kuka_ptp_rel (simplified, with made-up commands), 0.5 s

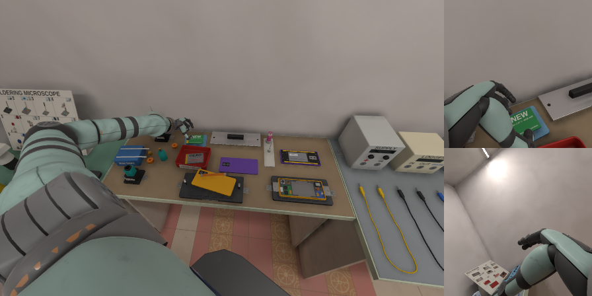R joints -35 14 -3 112 43 52 19, 296 -392 159, 100 5 8, 2 -93 36, 81, tips 13 -10 103, 18 89 104, 3 90 105. L joints 8 79 -31 83 77 -17 61, 468 529 93, 32 -43 -84, -80 -60 1, 35, tips 13 -6 94, 12 -72 94, 5 -36 62. Torso joints 283. Base. Head 37 45. Camera 98 50 658, 50 42 -76, 60 -80 -5

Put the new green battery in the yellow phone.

L: PTP_REL {A1 5.47, A2 -9.14, A3 -0.65, A4 -14.31, A5 23.34, A6 -2.10, A7 -31.16}
L: GRIP(35.8)
